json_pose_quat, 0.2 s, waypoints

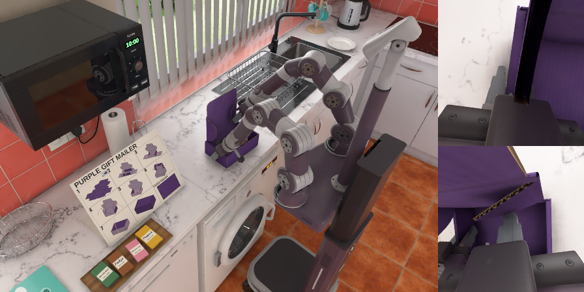R 540 -38 1049, 45 27 -85, 9 -96 -25, 0. L 507 138 940, 51 10 -85, -4 -99 -14, 19. Base. Camera -305 1007 2137, 49 -54 -69, -72 -69 2
{"right": {"position": [0.540, -0.038, 1.049], "rotation": [0.134, -0.963, -0.015, -0.233], "gripper": 0.000}, "left": {"position": [0.507, 0.138, 0.940], "rotation": [0.062, -0.961, 0.038, -0.265], "gripper": 0.019}, "base": [0.000, 0.000, 0.000]}

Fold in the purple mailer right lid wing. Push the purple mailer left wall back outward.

{"right": {"position": [0.553, -0.034, 1.048], "rotation": [0.136, -0.961, -0.014, -0.242]}, "left": {"position": [0.507, 0.139, 0.935], "rotation": [0.069, -0.961, 0.038, -0.266], "gripper": 0.015}, "base": [0.000, 0.000, -0.001]}
